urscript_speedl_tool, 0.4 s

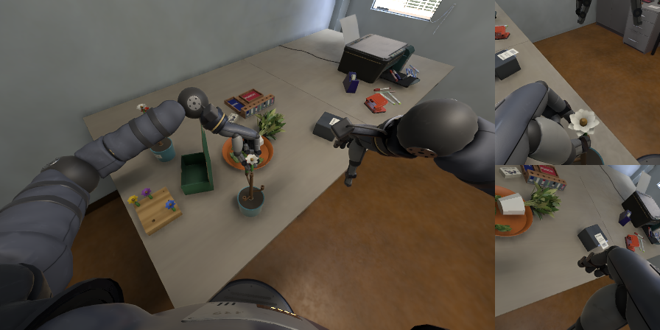R 236 355 290, 0 100 0, 12 0 99, 96, tips 15 -12 123, 21 106 124, 4 106 125, -13 107 122, -28 104 102. L 12 419 331, 22 84 -50, -92 0 -40, 0, tips 15 -35 124, 16 -55 125, 7 -45 63, -10 -42 56, -22 -41 51. Base. Camera 683, 0 79 62, 100 0 0

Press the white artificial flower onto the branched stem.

speedl(in_tool([0.000, 0.000, 0.000, 0.00, 0.00, 0.00]), a=5) # right
rq_move(0) # right
set_thumb([0.000, 0.000, 0.000]) # right
set_index([0.000, 0.000, 0.000]) # right
set_middle([0.000, 0.000, 0.000]) # right
set_ring([0.000, 0.000, 0.000]) # right
set_little([0.000, 0.000, 0.000]) # right
speedl(in_tool([-0.003, 0.000, 0.003, 0.00, 0.00, 0.00]), a=5) # left
rq_move(255) # left
set_thumb([-0.002, 0.020, 0.005]) # left
set_index([-0.003, -0.017, 0.007]) # left
set_middle([0.000, 0.000, 0.003]) # left
set_ring([0.001, -0.004, 0.000]) # left
set_little([-0.001, -0.002, 0.000]) # left
set_base([0.000, 0.000, 0.000])
